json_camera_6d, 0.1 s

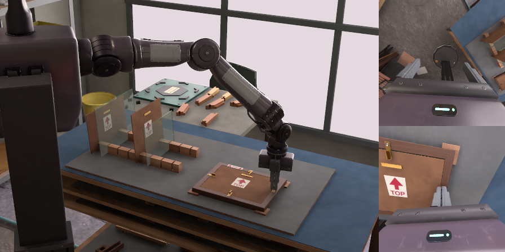R 288 203 1881, -1 91 41, 97 11 -24, 1. L -680 -237 1880, 0 91 41, 96 -11 25, 110. Base. Camera 1005, 0 -91 -41
{"right": {"position": [0.288, 0.203, 1.881], "rotation": [0.262, -0.392, 0.882, 0.965, 0.111, -0.237], "gripper": 0.001}, "left": {"position": [-0.680, -0.237, 1.880], "rotation": [-0.271, -0.396, 0.877, 0.963, -0.107, 0.249], "gripper": 0.110}, "base": [0.000, 0.000, 0.000]}

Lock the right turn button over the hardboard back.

{"right": {"position": [0.281, 0.202, 1.881], "rotation": [-0.135, -0.404, 0.905, 0.991, -0.051, 0.124], "gripper": 0.000}, "left": {"position": [-0.680, -0.237, 1.880], "rotation": [-0.271, -0.397, 0.877, 0.963, -0.108, 0.248], "gripper": 0.110}, "base": [0.000, 0.000, 0.000]}
